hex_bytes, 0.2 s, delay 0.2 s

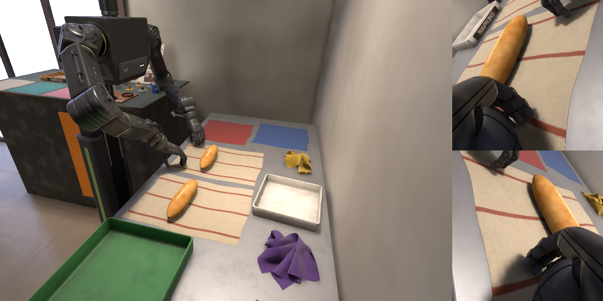R -205 568 919, 0 100 0, 91 0 42, 44, tips 13 11 104, 18 68 105, 3 68 105, -11 69 102, -23 69 92. L -144 567 1128, 0 100 0, -58 0 82, 43, tips 12 -12 104, 18 -67 105, 3 -68 105, -10 -68 102, -23 -70 92. Base. Camera 1383, 1 48 88, 100 -3 0

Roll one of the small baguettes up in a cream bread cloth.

80080080080080080073380080080080080080080080080080080080080080080080280280480080080075E800800800800800800800800800800800800800800800800800800
